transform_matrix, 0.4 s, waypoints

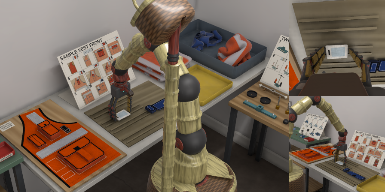R 572 -82 30, 0 0 -100, -1 -100 0, 94. Base. Camera -856 1086 1450, 60 -55 -58, -68 -74 1
matrix: 1.000 -0.010 0.001 0.572 -0.010 -1.000 -0.002 -0.082 0.001 0.002 -1.000 0.030; gripper: 0.094
base: 0.000 0.000 0.000

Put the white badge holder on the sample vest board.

matrix: 1.000 -0.009 0.001 0.572 -0.009 -1.000 -0.002 -0.082 0.001 0.002 -1.000 0.029; gripper: 0.069
